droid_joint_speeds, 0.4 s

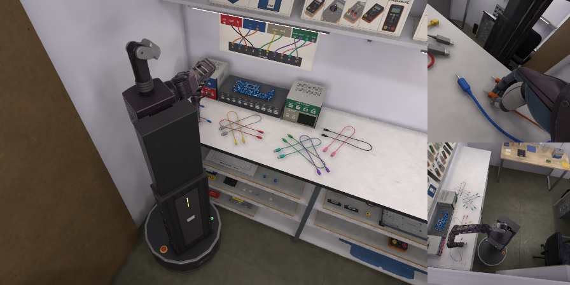R joints 66 55 -129 65 -41 69 38, 277 -349 814, -21 -1 -98, -63 77 13, 7, tips 13 30 104, 19 49 106, 4 50 105, -11 45 103, -23 45 91. Torso joints 780. Base. Camera -887 283 2125, 55 -35 -76, -56 -82 -3

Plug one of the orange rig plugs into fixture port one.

[0.00, 0.00, 0.00, 0.00, 0.00, 0.00, 0.00, 1.00, 0.000, 0.000, 0.000, 0.000, 0.000, 0.000, 0.000, -0.003, 0.000, 0.002, -0.007, -0.004, 0.000, -0.003, 0.000, 0.000, 0.000, 0.000, 0.000]
